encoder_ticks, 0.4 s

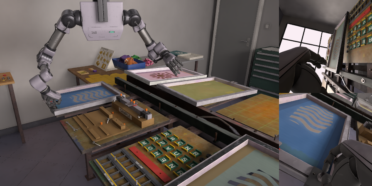R joints -20 36 108 64 -99 -92, 211 -373 49, -15 -15 -98, -32 94 -10, 0, tips 15 36 109, 22 55 109, 5 44 67, -12 42 60, -27 39 54. L joints -24 35 132 -11 -51 4, 427 413 282, 42 53 -74, -90 36 -26, 96, tips 15 12 123, 26 -105 124, 5 -106 125, -16 -106 122, -40 -102 103. Torso joints 707. Base. Camera 1662 -145 668, -90 23 -36, 25 97 0
1826,2458,3282,2777,921,996,0,15,36,109,22,55,109,5,44,67,-12,42,60,-27,39,54,1776,2446,3552,1928,1463,2090,96,15,12,123,26,-105,124,5,-106,125,-16,-106,122,-40,-102,103,707,0,0,2048

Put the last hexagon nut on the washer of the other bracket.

1832,2442,3264,2760,919,981,1,15,34,109,22,56,109,5,44,68,-12,42,60,-28,39,54,1776,2446,3552,1928,1463,2091,96,15,12,123,26,-105,124,5,-106,125,-16,-106,122,-40,-102,103,707,0,0,2048
